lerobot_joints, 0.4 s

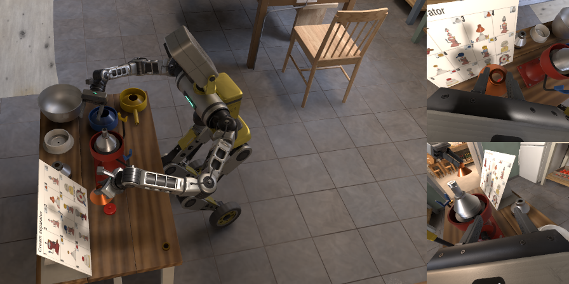R joints 32 55 -19 109 -87 52 -28, 518 -196 240, 57 73 -38, 80 -60 2, 69. L joints 82 45 -59 72 -85 74 -27, 616 220 277, 43 -53 -73, -78 -63 0, 35. Torso joints 233. Base. Camera 802 1161 1643, -39 -53 -76, -86 50 9
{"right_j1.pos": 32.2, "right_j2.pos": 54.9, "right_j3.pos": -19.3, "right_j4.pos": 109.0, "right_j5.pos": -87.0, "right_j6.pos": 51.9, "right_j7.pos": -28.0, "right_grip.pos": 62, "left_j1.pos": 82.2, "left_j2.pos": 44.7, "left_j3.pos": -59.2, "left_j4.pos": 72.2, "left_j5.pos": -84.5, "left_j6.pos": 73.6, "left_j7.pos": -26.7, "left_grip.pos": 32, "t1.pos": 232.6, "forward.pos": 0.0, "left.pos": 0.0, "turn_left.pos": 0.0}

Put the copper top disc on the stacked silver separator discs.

{"right_j1.pos": 55.2, "right_j2.pos": 39.7, "right_j3.pos": -36.2, "right_j4.pos": 92.4, "right_j5.pos": -107.7, "right_j6.pos": 61.3, "right_j7.pos": -12.1, "right_grip.pos": 62, "left_j1.pos": 89.0, "left_j2.pos": 39.2, "left_j3.pos": -58.6, "left_j4.pos": 76.6, "left_j5.pos": -83.1, "left_j6.pos": 79.1, "left_j7.pos": -20.0, "left_grip.pos": 23, "t1.pos": 232.7, "forward.pos": -0.1, "left.pos": 0.0, "turn_left.pos": 0.0}
